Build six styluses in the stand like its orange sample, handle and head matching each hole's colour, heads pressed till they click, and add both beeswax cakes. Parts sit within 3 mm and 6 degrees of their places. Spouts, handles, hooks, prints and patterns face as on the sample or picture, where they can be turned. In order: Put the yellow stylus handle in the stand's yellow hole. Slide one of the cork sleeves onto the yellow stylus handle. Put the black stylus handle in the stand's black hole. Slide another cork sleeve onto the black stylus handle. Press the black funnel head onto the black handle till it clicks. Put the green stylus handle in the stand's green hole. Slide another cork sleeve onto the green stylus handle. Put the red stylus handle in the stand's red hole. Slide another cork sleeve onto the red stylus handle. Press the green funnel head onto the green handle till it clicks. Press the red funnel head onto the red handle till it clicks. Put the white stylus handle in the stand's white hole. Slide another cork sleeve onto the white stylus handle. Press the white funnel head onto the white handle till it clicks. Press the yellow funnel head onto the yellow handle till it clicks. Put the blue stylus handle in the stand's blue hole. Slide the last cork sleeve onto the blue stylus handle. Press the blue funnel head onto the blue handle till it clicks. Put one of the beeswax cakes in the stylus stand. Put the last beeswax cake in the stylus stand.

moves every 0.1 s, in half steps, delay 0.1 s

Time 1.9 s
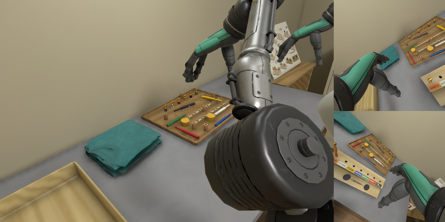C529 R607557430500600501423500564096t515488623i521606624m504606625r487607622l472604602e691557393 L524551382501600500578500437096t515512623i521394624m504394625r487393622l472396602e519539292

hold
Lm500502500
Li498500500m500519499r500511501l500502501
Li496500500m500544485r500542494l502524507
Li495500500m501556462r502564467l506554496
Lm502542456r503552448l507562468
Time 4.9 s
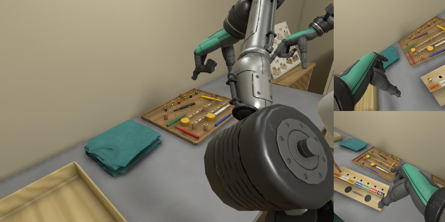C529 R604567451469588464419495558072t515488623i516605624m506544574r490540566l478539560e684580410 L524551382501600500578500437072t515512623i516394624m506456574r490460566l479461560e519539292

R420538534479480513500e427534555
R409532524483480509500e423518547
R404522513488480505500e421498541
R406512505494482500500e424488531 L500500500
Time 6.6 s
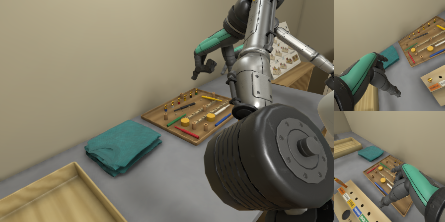C529 R564573454481582446406500533072t515488623i516605624m506544574r490540566l478539560e648577424 L524551382501600500578500437072t515512623i516394624m506456574r490460566l479461560e519539292

R501498498
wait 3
Rt500505501i500496501 Lt500495501i500504501
R499500502t500510501i499490501 L497500497t500490501i500510501
R498504506505496497500t500511501i500489501 L487504488502502499500t500489501i500511501
R496508507509492497500t500513500i500487500 L475508478505504497500t500487500i500513500
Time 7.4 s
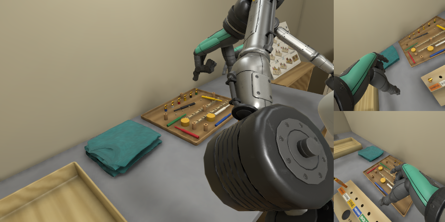C529 R564573455481582446406500533061t515495624i515598625m506544574r490540566l478539560e648577424 L523551382501600500577500437061t515505624i516402625m506456574r490460566l479461560e519539292

R490512512514488496500t500512500i500487500 L459512464506506494500t500488500i500513500
R487514515518484495500t500513500i500487500 L445516454509506490500t499487500i499513500
R486518519525480495500t500514500i500487500 L432520442512508489500t500486500i500513500e447546419
R485520521527478494500t500513500i500488500 L422524432514512488500t500487500i500512500e452550406
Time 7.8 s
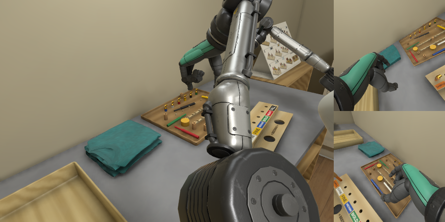C529 R562576458489588454403500523038t515510624i515582625m506544574r490540566l478539560e643575425 L514554374506600506575500433038t515490624i515418625m506456574r490460566l479461560e511544283

R485522521529476494500t500510500i500488500 L417526429515512486500t500490500i500512500
R485522521528476496500t500509500i500489500 L417526429513512485500t500491500i500511500
R487524523530476499500t500508500i500496500 L417526431513512485500t500492500i500504500
R487524523529476501500t500502500i500496500 L417526431513512485500t500498500i500504500
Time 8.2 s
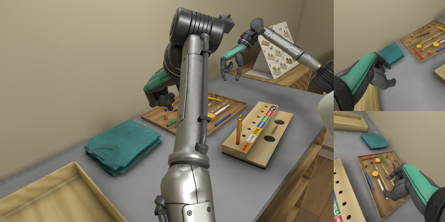C529 R559582464499597476400500503017t515524624i515568625m506544574r490540566l478539560e634573424 L494560357519597517568500426017t515476624i515432625m506456574r490460566l479461560e501560259

R487524521529476502500t500503500 L417526431514512483500t500497500e497548428
R487522521529476502500t500503499i500496499 L417526431514512483500t500497499i500504499
R489524522529478502500t501517495i502484495m500500498r500500498l501500498 L417526431513512485500t501483495i502516495m500500498r500500498l500500498
R489524522528478504500t500501500i499500500m501500500r500500501l501500500 L419526431511512485500t500499500i499500500m500500501r501500500l500501500
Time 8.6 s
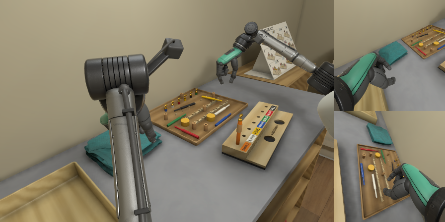C529 R556587470501600497401500485008t515530623i516562624m506544574r490540566l479539559e631574424 L476566342532592524561500420008t515470623i516438624m506456574r490460566l479461559e500570245

R489524524527476506500t501510498i501491498m500500499r500500499l500500499 L419526431512512483500t501490498i501509498m500500499r500500499l500500499
R489524522527476508500t499493503i498508503m500500501r500500501l500500501 L420526434511512485500t500507503i499492503m500500501r500500501l500500501
R489524522527476508500 L426524440509510486500
R491524522526478510500m500500501 L438520450508508488500e496504507
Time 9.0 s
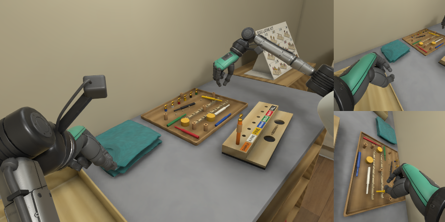C529 R554592475495599514405500470004t515533624i516560625m506544573r490540565l479539559e631576424 L461571329543586528554500416004t516467624i516440624m506456574r490460565l478461559e500575242

R490526524526478512500t500497500i500503500 L457514464505506491500i499497500e498498508
R493526523526476512500 L472512475504504495500t500501500
R493526523526476512500 L486508490
R490524524525476514500 L497502497
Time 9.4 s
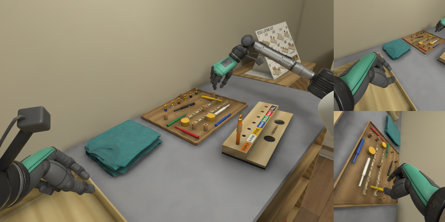C529 R551597481484594531412500453011t515528624i515565625m506544574r490540566l479539560e633580425 L453575322550582530551500414011t515472625i515435625m506456574r490460566l478461560e500576244

R490526524524476516500
R493526523522478517500e514516502
R494524521520480517500
R494522519517482514500
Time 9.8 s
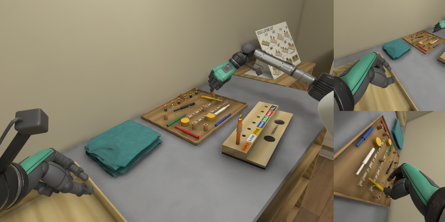C529 R548603486467584543421500439012t515528624i515565625m506544574r490540566l479539560e636584426 L453575322549582530551500414011t515472625i515435625m506456574r490460566l478461560e500576244

R496524511510488509500
R499524504506494506500
R502516501
hold
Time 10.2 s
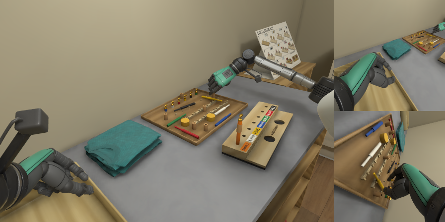C529 R547608489458578546426500433012t515528624i515565625m506544574r490540566l479539560e637588426 L453575322549582530551500414011t515472625i515435625m506456574r490460566l478461560e500576244

hold
hold
R498512501499498498500
R495524503
R496528501
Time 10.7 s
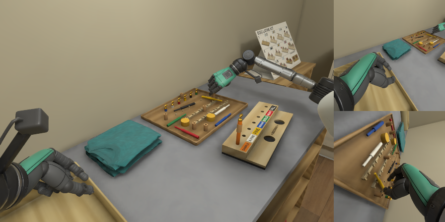C529 R547610489459579545426500432012t515528624i515565625m506544574r490540566l479539560e636588426 L453574322549582530551500414011t515472625i515435625m506456574r490460566l478461560e500576244

R500524500
R500520500
R500514500
R500508500
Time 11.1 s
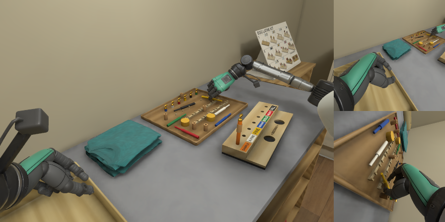C529 R547614489459579545426500432012t515528624i515565625m506544574r490540566l479539560e636590426 L453575322549582530551500414011t515472625i515435625m506456574r490460566l478461560e500576244

hold
hold
hold
Rt500505500i500496500
hold
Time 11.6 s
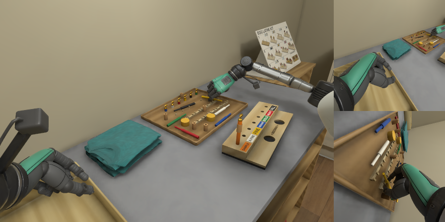C529 R547616489459579545426500432011t515529624i515565625m506544574r490540566l479539560e636591426 L453575322549582530551500414011t515472625i515435625m506456574r490460566l478461560e500576244

Ri500496500
Rt500504500i500495500
Rt500504500
Rt500504500i501495500
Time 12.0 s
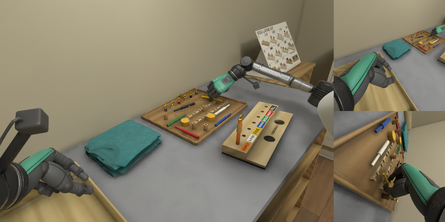C529 R547616489459579545426500432003t515534624i516560625m506544574r490540566l479539560e636591426 L453575322549582530551500414011t515472625i515435625m506456574r490460566l478461560e500576244

Rt500500499i500499500
Rt500504498i501495498m500500499r500500499l500500499
Rt501508497i501491496m500500497r500500497l501500497
Ri501492497
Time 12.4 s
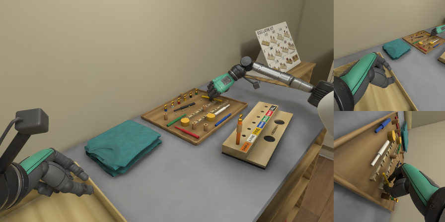C529 R547616489459579545426500432002t515534624i516558625m506544574r490540566l479539559e636591426 L453575322549582530551500414011t515472625i515435625m506456574r490460566l478461560e500576244

R500492500m500500497r500500497
R501480498m500500497r500500497l501500497
R502472494497504497500m500500497
R503468484492508493500m500500497r500500497
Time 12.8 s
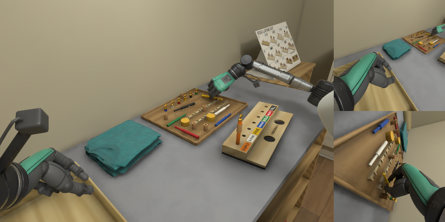C529 R547612489460580545426500433001t515535624i516557625m506544569r490540561l479539555e636589426 L453575322549582530551500414011t515472625i515435625m506456574r490460566l478461560e500576244

R504468472486512490500m500500497r500501497l500500498
R508474461483516486500
R508478452479518485500m500500497r500501497l500501498
R509480449477520485500
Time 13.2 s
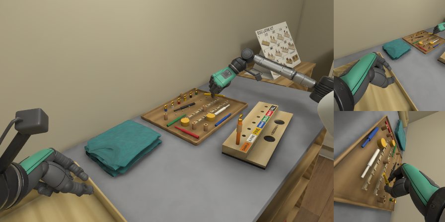C529 R548608482470587540420500440001t515535624i516557625m507544567r490541559l479539553e638587426 L453575322549582530551500414011t515472625i515435625m506456574r490460566l478461560e500576244

R509478449476520484500m500500497r500501498e513482498
R512478447474520484500l500501499e509480499
R512478447473520485500e506484500
R509480449472520487500m500501499r499501499
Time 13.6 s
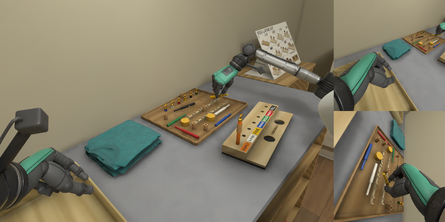C529 R551603470486595526412500453001t515535624i516557625m507544564r490542557l479541552e641583426 L453574322549582530551500414011t515472625i515435625m506456574r490460566l478461560e500576244

R509480449472520487500
R511480449472520487500
R513480450472522489500
R513480450471522491500
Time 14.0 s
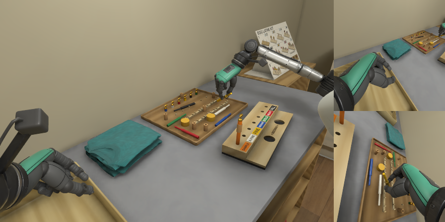C529 R554600459498600508405500467002t515535624i516557625m507545563r490542556l478541551e642582425 L453575322549582530551500414011t515472625i515435625m506456574r490460566l478461560e500576244

R511480449471520493500
R511482449471520493500
R513482450470520495500
R513482450470520495500
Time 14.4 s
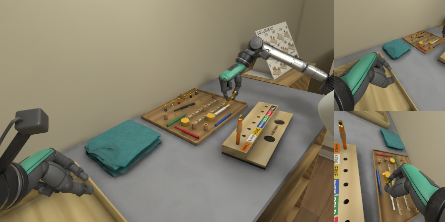C529 R557595445502599483401500485002t515535624i516557625m507545563r490542556l478541551e647582425 L453575322549582530551500414011t515472625i515435625m506456574r490460566l478461560e500576244

R515482450472522496500
R515482450471522498500
R515482450469520499500e538498493
R515482450468520501500
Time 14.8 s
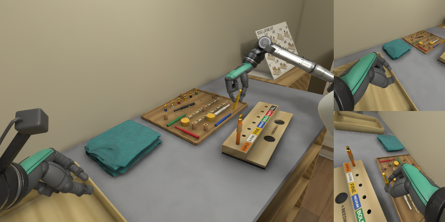C529 R560591433500593462400500501002t515535624i516557625m507545563r490542556l478541551e654582424 L453575322549582530551500414011t515472625i515435625m506456574r490460566l478461560e500576244

R515482450470520501500
R515482450472520504500
R516484448472520504500
R518486449470520503500
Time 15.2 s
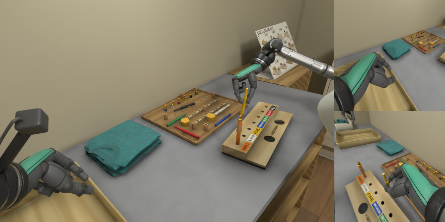C529 R563587422491582444401500516002t515535624i516557625m507545563r490542556l478541551e664583421 L453575322549582530551500414011t515472625i515435625m506456574r490460566l478461560e500576244

R516498455472520504500
R511514466477518506500
R507528477482512505500
R505530491488508505500
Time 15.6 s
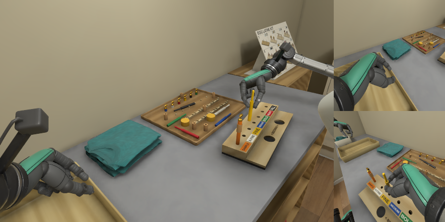C529 R565589414481572433404500528002t515535624i516557625m507545563r490542556l478541551e672584418 L453575322549582530551500414011t515472625i515435625m506456574r490460566l478461560e500576244

R502524499
hold
R500502500500500500500
hold
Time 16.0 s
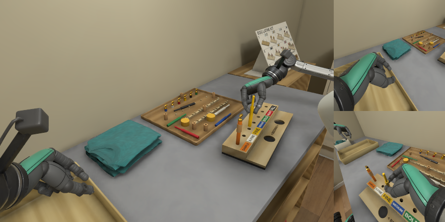C529 R565593413478569431405500530002t515535624i516557625m507545563r490542556l478541551e676585416 L453575322549582530551500414011t515472625i515435625m506456574r490460566l478461560e500576244

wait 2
R501502498
R502506499
R502508501
R500510500
R500510500
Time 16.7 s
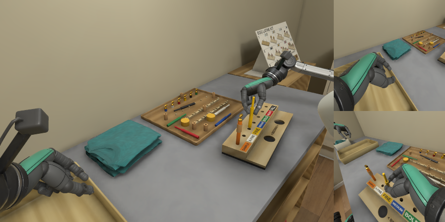C529 R565594413478569431405500530002t515535624i516557625m507545563r490542556l478541551e676585415 L453575322549582530551500414011t515472625i515435625m506456574r490460566l478461560e500576244

R500508500
R502506501
R502504499
R501502498
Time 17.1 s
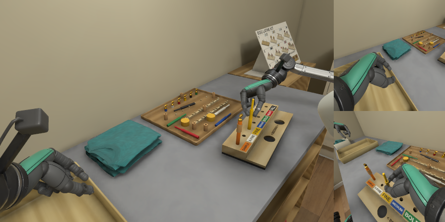C529 R565596413478569431405500530002t515535624i516557625m507545563r490542556l478541551e676585415 L453575322549582530551500414011t515472625i515435625m506456574r490460566l478461560e500576244

hold
hold
hold
R500504500
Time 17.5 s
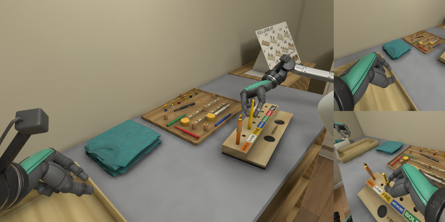C529 R565596413478569431405500530002t515535624i516557625m507545563r490542556l478541551e677585415 L453575322549582530551500414011t515472625i515435625m506456574r490460566l478461560e500576244

R500510500
R502516501
R502520499
R501520498
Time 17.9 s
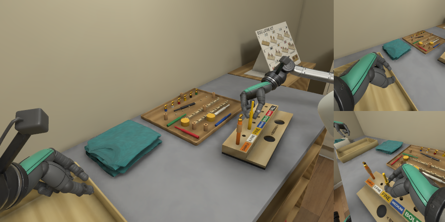C529 R565598413478569431405500530002t515535624i516557625m507545563r490542556l478541551e677586415 L453575322549582530551500414011t515472625i515435625m506456574r490460566l478461560e500576244

R500518500t502508498i501494498r500501500l500501499
R500514500
R500510500
hold
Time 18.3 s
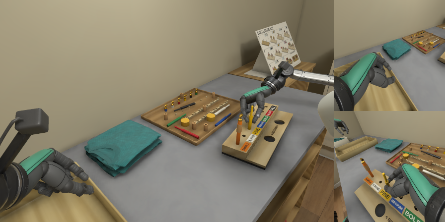C529 R565603413478569431405500530001t516535624i516558625m507545563r490543556l478542551e678586414 L453575322549582530551500414011t515472625i515435625m506456574r490460566l478461560e500576244

hold
R501500498
hold
Rt501505499i501495499
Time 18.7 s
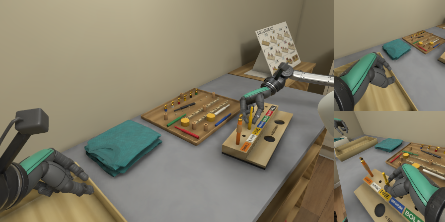C529 R565603413478569431405500530001t516535624i516558625m507545563r490543556l478542550e678586414 L453575322549582530551500414011t515472625i515435625m506456574r490460566l478461560e500576244

Rt500502500i500498500
R501498502t500499500i500501500
Rt500499500
R501498502t500498499i500502499
